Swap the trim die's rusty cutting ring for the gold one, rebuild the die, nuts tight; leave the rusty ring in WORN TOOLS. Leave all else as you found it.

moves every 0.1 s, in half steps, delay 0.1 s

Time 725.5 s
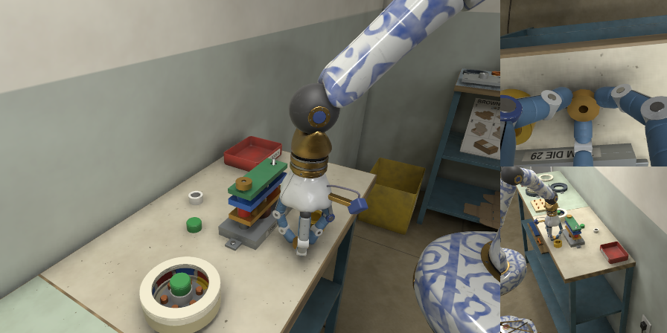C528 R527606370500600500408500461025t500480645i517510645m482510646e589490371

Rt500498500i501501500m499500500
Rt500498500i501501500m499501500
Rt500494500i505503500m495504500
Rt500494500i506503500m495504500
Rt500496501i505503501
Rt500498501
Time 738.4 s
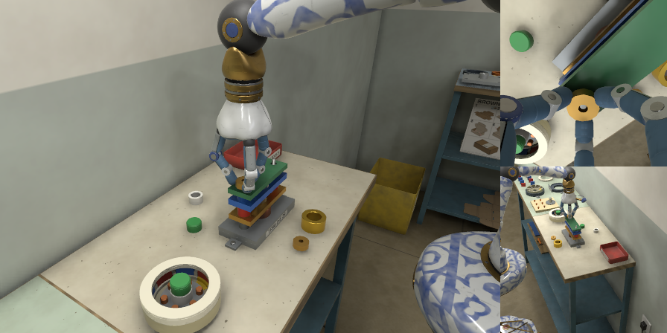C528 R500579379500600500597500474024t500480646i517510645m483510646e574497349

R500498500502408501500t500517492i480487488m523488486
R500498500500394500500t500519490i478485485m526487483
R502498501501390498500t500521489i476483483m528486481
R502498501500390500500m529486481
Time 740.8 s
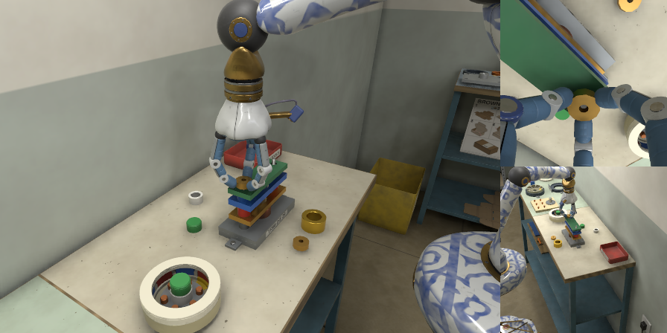C528 R501579379500600500482500402023t500481645i517510645m483509646e579495372

R499498502500388500500
R499498502500388500500
R499498502500390500500
R499498502501390498500
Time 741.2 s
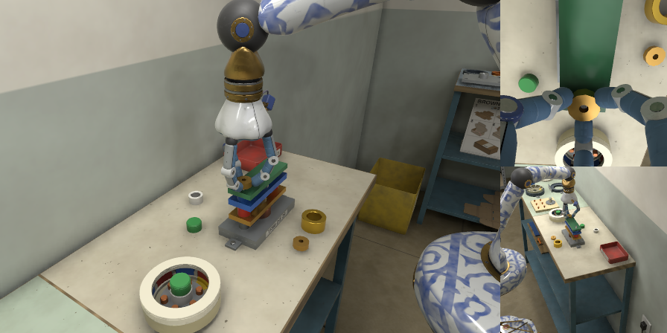C528 R501579379500600500561500421023t500481645i517510645m483510646e580496376

R499498502501390498500t500520489i477483484
R499498502500406500500t500511495i487490493m516492492
R500500500500438500500t500501500i499499500m502499500e504512535
R499498502500468500500t500499500i501500500m500501500e501516542
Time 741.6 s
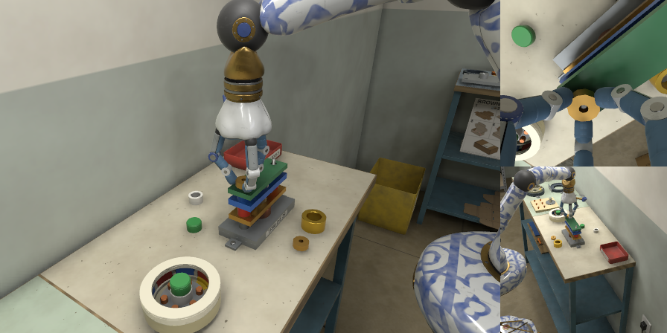C528 R501579379500600500599500487024t500480645i517510645m483510646e580498381

Rt500499500i501500500m499501500
Rt500499499i502501499m500501499
Rt500498500i502501500m500501499
Rt500497500i503502500m499501499
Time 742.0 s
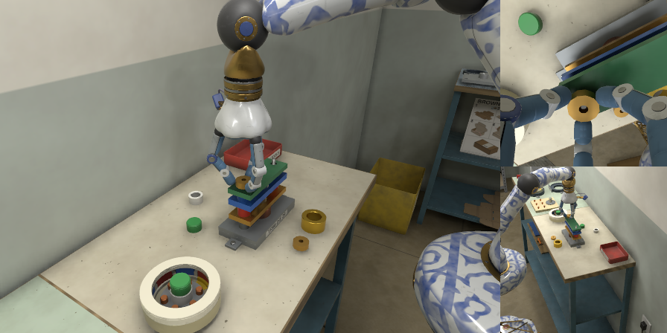C528 R500578379500600500600500501028t500478646i518511646m480511647e580500386

Rm499501499
R501500498500514500500
R501498498500542500500t500499500m498501500
R500496500500570500500t500498501i502501501m498501501
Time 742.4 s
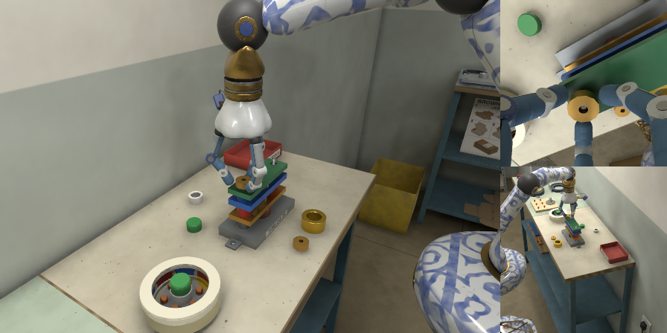C528 R501578379500600500600500497033t500476646i521513646m479512645e580499386

R499498502499592502500
R500500500499606502500t500498501m499501501
R501498498500612500500i501500500
R500498500500610500500t500499500i501500500
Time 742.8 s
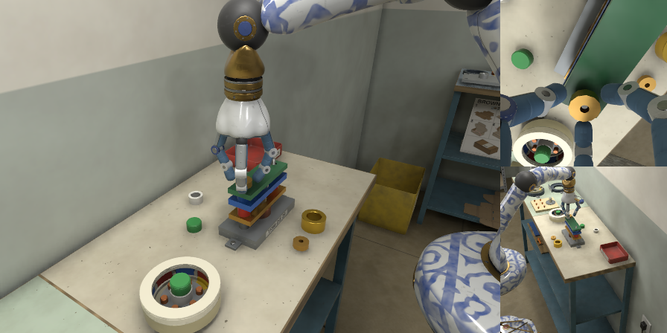C528 R500578379500600500578500437037t500474647i523514647m477513646e580498381

R500500500500610500500
R502500501499610502500
R500498500499610502500
R500498500500612500500
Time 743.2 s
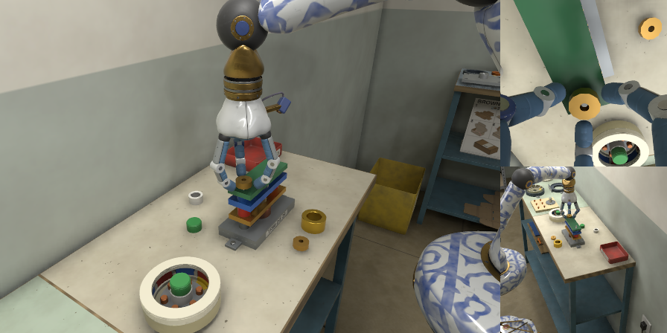C528 R500578379500600500507500400039t500473647i523514647m476514647e580496376

R500500500500610500500
R500500500500612500500
R502498501500610500500
R500500500499610502500
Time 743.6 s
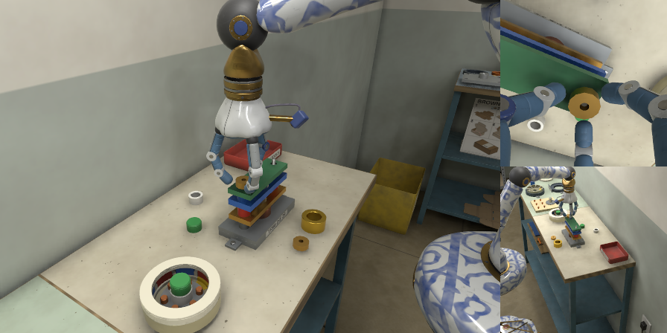C528 R500578379500600500430500428039t500473647i523514647m476514647e579495372

R500500500499610502500
R500500500500610500500
R500498500500610500500
R500498500499612502500
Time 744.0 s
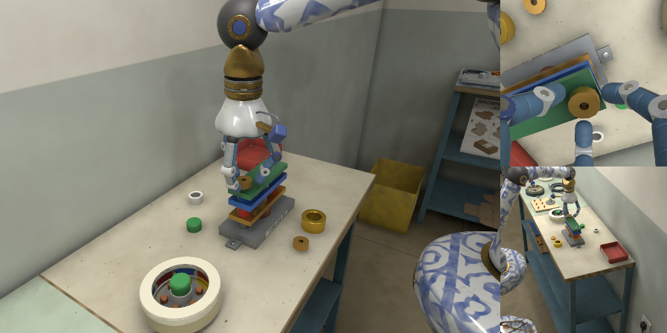C528 R500578379500600500400500502039t500473647i523514647m476514647e579495368

R502500501499612502500
R502500501500610500500
R500500500500610500500
R500500500499612502500
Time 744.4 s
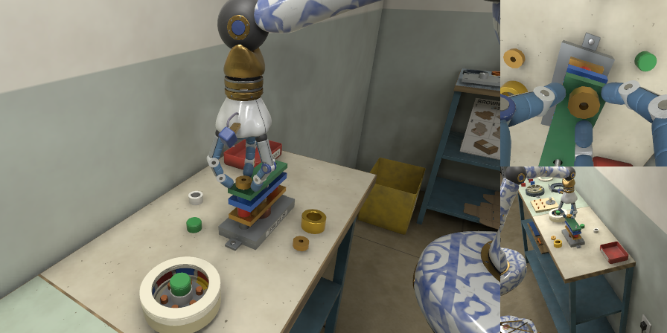C528 R501578379500600500434500575039t500473647i523514647m476514647e578494364

R500498500499610502500
R500498500500610500500
R500500500500612500500
R500500500500610500500
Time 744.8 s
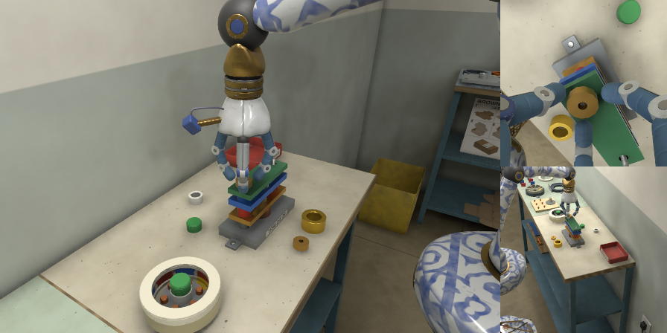C528 R501578379500600499512501599039t500473647i523514647m476514647e577495361

R502500501502610501500
R500500500502610501500
R500500500499610502500
R500500500499610502500
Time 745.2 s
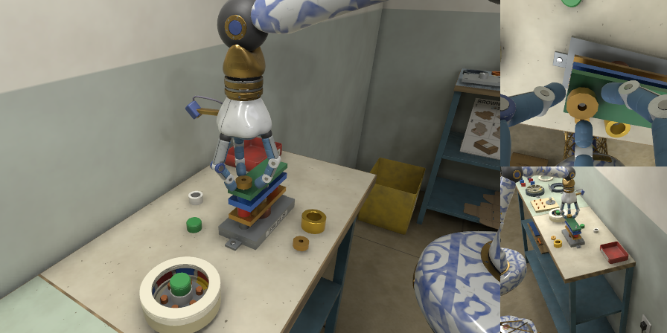C528 R501578379500600500581500558039t500473647i523514647m476514647e576495357

R500502500500612500500
R501502498500596500500t500505500i496497500m504497500
R501502498500562500500e491508470
R502500501500532500500t500505500i496498500m505497500e489512463
